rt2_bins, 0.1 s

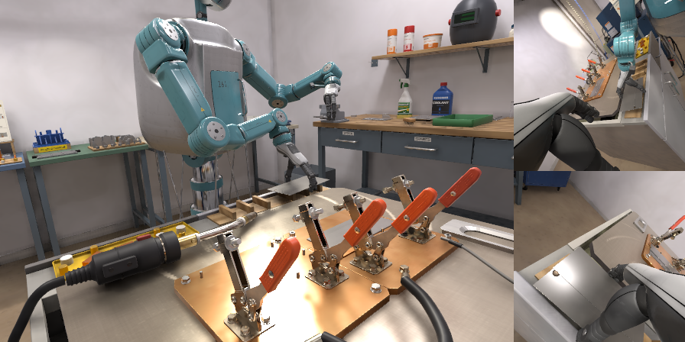R 363 -12 811, -13 7 -99, 88 -45 -15, 96, tips 15 14 127, 22 127 111, 5 125 114. L 424 284 1007, 4 -17 -98, -24 96 -18, 96, tips 15 12 123, 21 -106 124, 4 -106 125. Base. Camera 670 -1003 1119, -40 88 -24, 92 40 -6

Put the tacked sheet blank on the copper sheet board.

0 128 128 133 128 128 128 38 128 128 128 128 128 128 128 128 128 128 128 128 128 128 128 0 128 128 128 128 128 128 128 128 128 128 128 128
